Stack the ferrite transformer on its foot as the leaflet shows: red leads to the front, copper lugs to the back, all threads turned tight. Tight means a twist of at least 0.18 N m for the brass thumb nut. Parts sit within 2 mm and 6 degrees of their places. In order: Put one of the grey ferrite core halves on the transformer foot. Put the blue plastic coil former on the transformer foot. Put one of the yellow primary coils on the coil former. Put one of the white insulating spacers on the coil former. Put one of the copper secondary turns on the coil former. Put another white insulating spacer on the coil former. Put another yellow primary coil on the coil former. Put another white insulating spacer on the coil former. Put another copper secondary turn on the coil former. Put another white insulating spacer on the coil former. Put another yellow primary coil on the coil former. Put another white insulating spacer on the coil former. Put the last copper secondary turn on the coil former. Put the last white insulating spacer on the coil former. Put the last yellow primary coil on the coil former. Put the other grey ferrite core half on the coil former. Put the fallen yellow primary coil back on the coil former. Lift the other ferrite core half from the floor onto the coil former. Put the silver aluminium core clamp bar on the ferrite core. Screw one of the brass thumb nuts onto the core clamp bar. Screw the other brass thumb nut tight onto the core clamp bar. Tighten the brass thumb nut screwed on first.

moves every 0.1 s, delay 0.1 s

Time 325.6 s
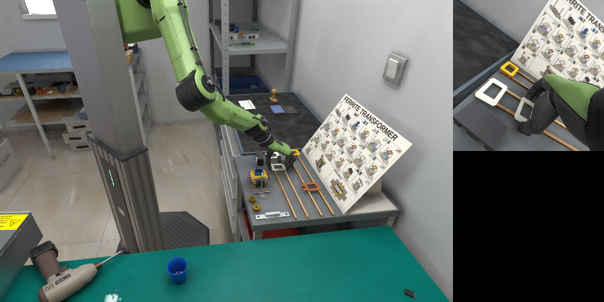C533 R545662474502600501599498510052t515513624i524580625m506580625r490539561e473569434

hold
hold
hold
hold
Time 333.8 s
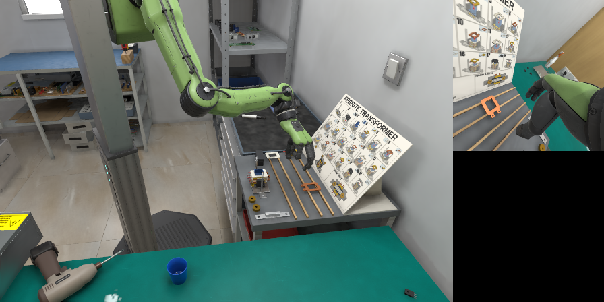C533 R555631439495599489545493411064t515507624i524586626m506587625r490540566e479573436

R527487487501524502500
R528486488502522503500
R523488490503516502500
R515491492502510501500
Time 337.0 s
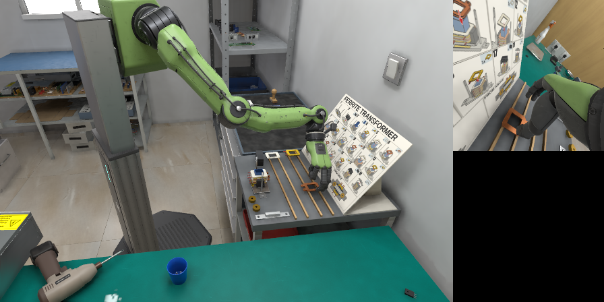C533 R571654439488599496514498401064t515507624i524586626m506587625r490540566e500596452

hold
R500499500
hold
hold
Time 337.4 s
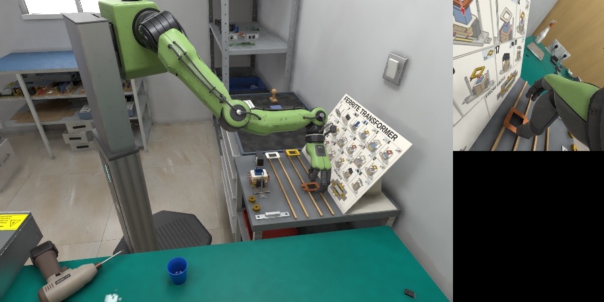C533 R571655439488599496514498401064t515507624i524586626m506587625r490540566e500597452

Rt500501500m500499500
Rt500510500i500491500m500491500
Rt500512500i500489500m500488500
Rt500512500i500489500m500488500
Rt500510500i500487500m500488500
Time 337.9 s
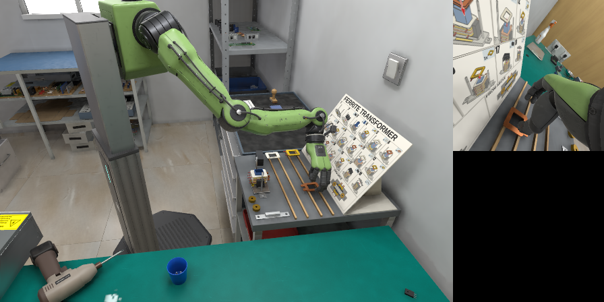C533 R571655439488599496514498401042t515518624i524576626m506575625r490540566e500597452

Rt500509500i500487500m500488500
Rt500509500i500494500m500490500
Rt500505500i500495500m500495500
Rt500504500m500497500
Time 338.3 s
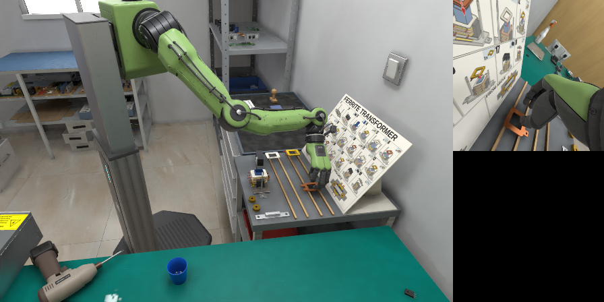C533 R571655439488599496514498401021t515528624i524565626m506563625r490540566e500597452

Rt500500499m500499500
Rt501508498i499495499m500495499r500500499
Rt500502500i500499499m500499500
Rt500505499i499497499m500498499
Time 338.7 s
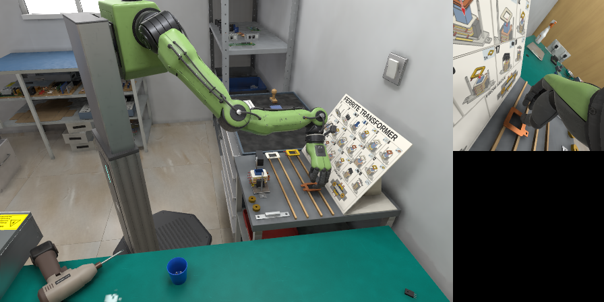C533 R571655439488599496514498401011t516533623i524560625m506559625r490540566e500597452

Rt499498501i500502500m500502500
Rr500500501
Rt500498501m500502501
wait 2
R499505500500500499500
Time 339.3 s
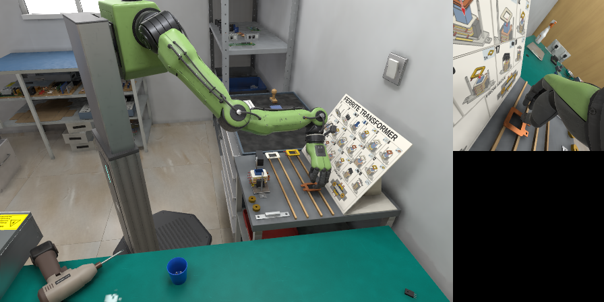C533 R571655439488599496514498401015t515532624i524562625m506562625r490540566e500597452

R499512500500500497500
R498516501501500495500
R499515501501500494500
R499511500
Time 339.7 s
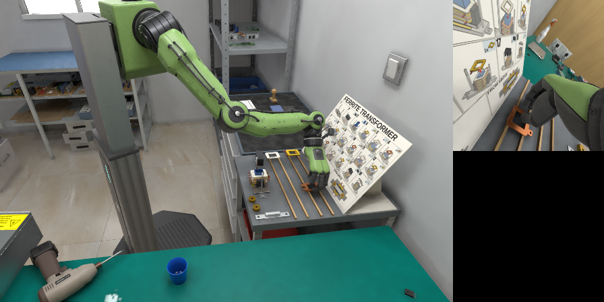C533 R571660439493600497514498401015t515532624i524562625m506562625r490540566e497599451

hold
hold
hold
Rt500505500i500496500m500495500
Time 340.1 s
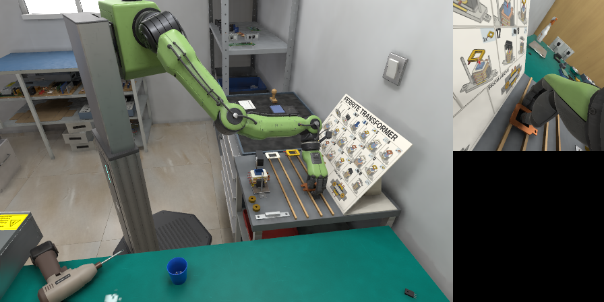C533 R571662439495600497514498401015t515532624i524562625m506562625r490540566e497599451

hold
Rt500505500i500496500m500494500
Rt500505500i500496500m500494500
Rt500500499i500495500m500499499
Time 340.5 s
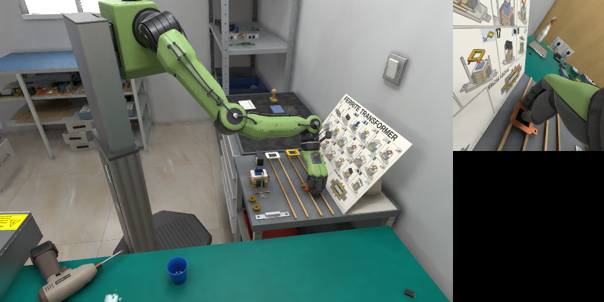C533 R571662439495600497514498401007t515536625i524557625m507557626r490540566e497599451

Rt500502499i500499500m500498499
Rt501509497i499498499m499496498r500500499
Rt501515496i499497498m499493498r500500497
Rt501517494i499494497m499492496
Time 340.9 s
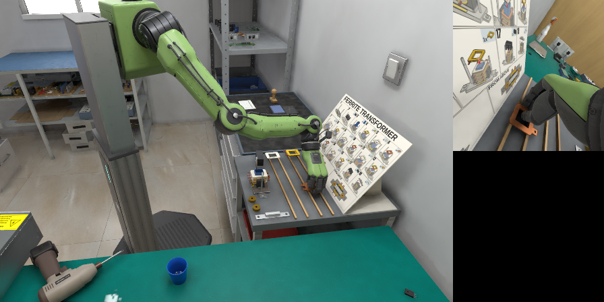C533 R571662439495600497514498401005t515536624i524557625m506556626r490540565e497599451

Rt501515495r500500497
Rr500500497
R500500500500500499500i498493498
Rr500500497
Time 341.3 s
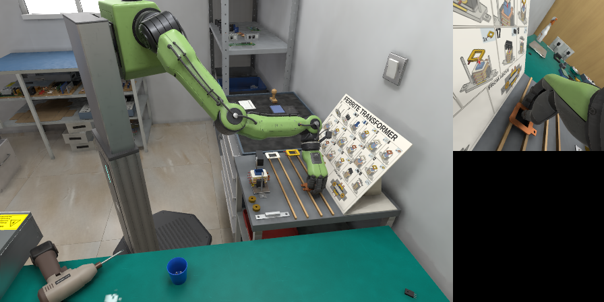C533 R571662439496600497514498401004t515537624i524557625m506556625r490541561e497599451

hold
Rr500498500
Rm500493497
hold
Rr500499501
hold
Rr500499501
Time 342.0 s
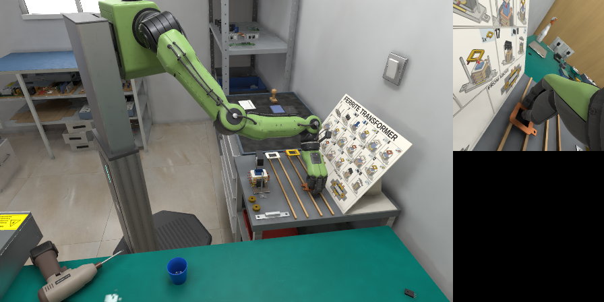C533 R571662439496600497514498401004t515537624i523557625m506556626r490537562e497599451

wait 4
R499494501499499500500
R498489501498497500500
R495490502497494500500
R492493502497491500500
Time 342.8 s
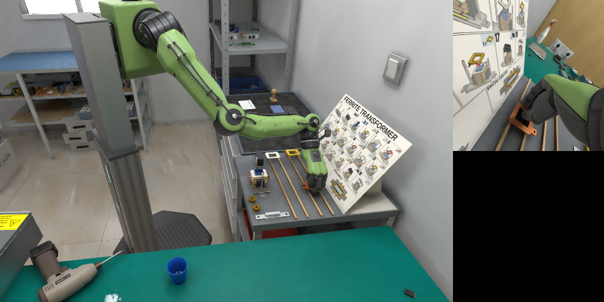C533 R570659439496600495517496402004t515537624i523557625m506556626r490537562e495600448

R490495502497489500500
R490496502497488500500
R490498503497489500500
R492499502498492500500
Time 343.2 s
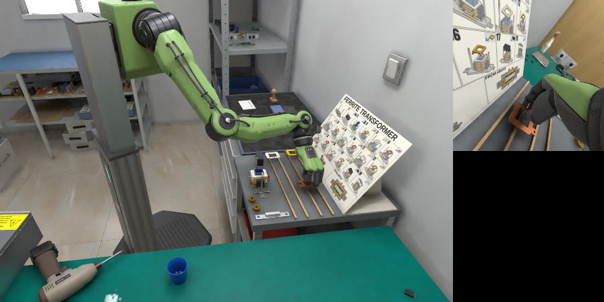C533 R566657440498599490533491406004t515537624i523557625m506556626r490537562e488601442

R495499501499496500500
hold
R500500501
hold
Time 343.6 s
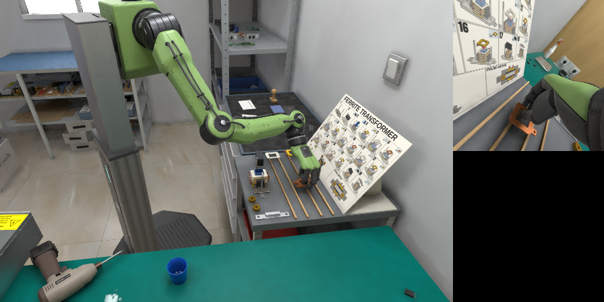C533 R564657440498599489538490408004t515537624i523557625m506556626r490537562e487601440

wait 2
R500498501
R500493501e500494500
R500485500e500486500
R500478500e500479499
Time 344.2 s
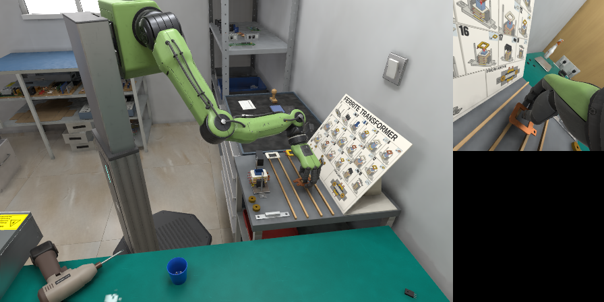C533 R564653440498599489538490408004t515537624i523557625m506556626r490537562e487598440

R500474500e500477499
R500472500e501476499
R500474500e500477499
R499476500e500478499
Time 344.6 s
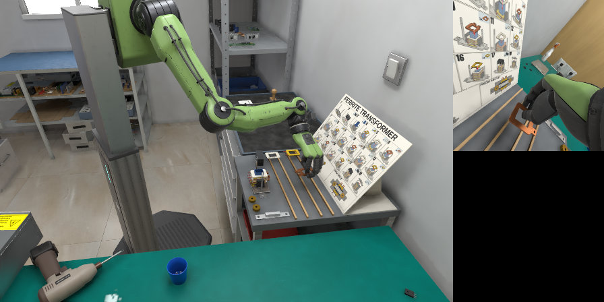C533 R564642440498599488538490408004t515537624i523557625m506556626r490537562e487588440

R499477500e500478499
R499477499e500478500
R500478499e500478500
R500478500e500478500
